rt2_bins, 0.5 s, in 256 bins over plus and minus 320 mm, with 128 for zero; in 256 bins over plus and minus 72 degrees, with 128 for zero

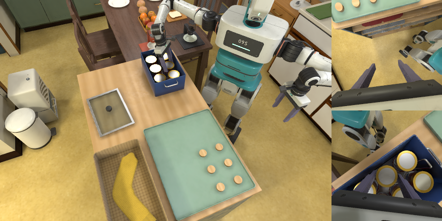R 281 -378 93, -5 29 -96, 99 16 0, 78. L 322 330 178, 0 0 -100, -64 -77 0, 84. Base. Camera 1158 180 1068, -48 -32 -82, -55 83 0

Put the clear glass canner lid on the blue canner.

0 129 128 138 128 128 127 100 128 128 128 128 128 128 88 128 128 128
